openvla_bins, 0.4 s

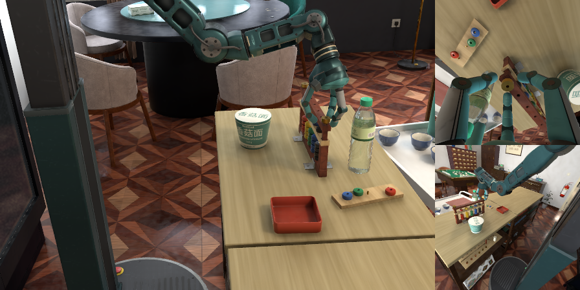R 286 -72 1242, 4 89 46, -47 -39 79, 43, tips 0 -30 152, 26 15 152, -26 15 153. Base. Camera 1492, -4 -89 -46

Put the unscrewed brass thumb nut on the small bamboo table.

128 128 128 128 128 128 61 128 131 128 125 127 129 132 126 128 128 128 128
